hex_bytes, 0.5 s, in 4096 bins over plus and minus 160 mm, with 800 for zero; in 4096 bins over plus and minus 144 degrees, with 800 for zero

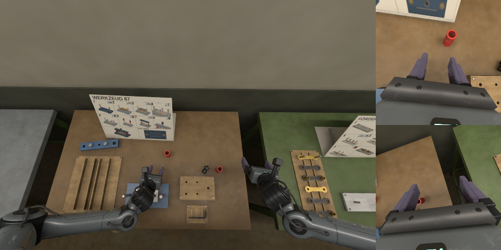R 302 716 96, 10 78 62, 99 0 -15, 94. L -163 851 81, 9 76 64, 99 0 -14, 49. Base. Head 0 69. Camera 951, 0 93 36, 100 0 0

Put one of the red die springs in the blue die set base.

8008008008008008000009F8969AE57EA7FD81F7AD800800800800800
